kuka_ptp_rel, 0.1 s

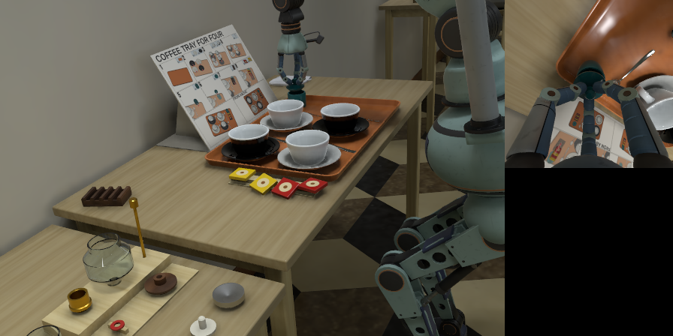R joints 13 27 95 2 48 -115, 487 -122 854, 0 -1 -100, -18 98 -1, 13, tips 0 -12 146, 13 8 147, -14 8 146. Torso joints 190. Base. Camera -246 1337 1305, 49 -77 -41, -86 -49 -11

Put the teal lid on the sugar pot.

PTP_REL {A1 0.05, A2 -0.03, A3 0.31, A4 0.02, A5 -0.28, A6 -0.08}
GRIP(0.4)
